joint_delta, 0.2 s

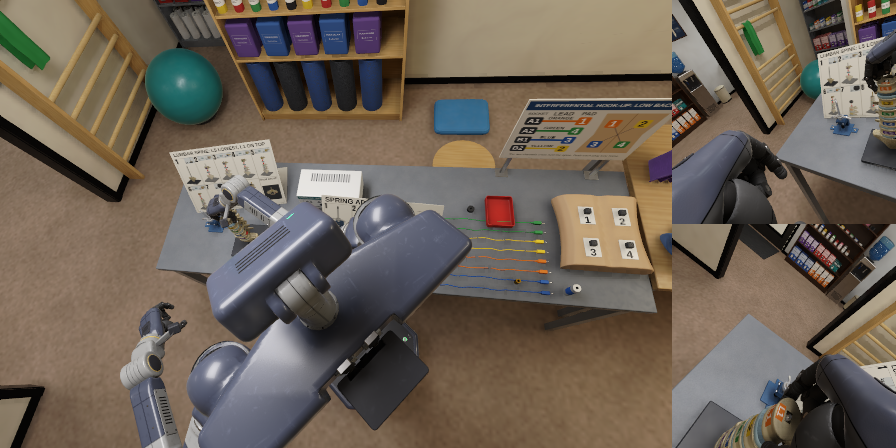R joints -30 48 25 53 3 -65 -33, 631 42 249, 0 4 -100, 76 65 3, 23, tips 16 20 125, 15 69 125, 6 45 63, -10 43 56, -22 42 51. L joints 105 73 -101 116 73 -39 15, 423 332 344, 17 -26 -95, -98 0 -17, 30, tips 15 -16 124, 15 -78 125, 7 -43 74, -10 -40 66, -21 -39 59. Torso joints 748. Base. Camera -108 -11 1305, 37 -18 -91, -68 -72 -14

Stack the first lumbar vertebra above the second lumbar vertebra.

R502499500493504505492485t501519496i502484496m500500500r500500500l500500500 L499500500500500500500501t500500500m500500500r500500500l500500500 B500500500
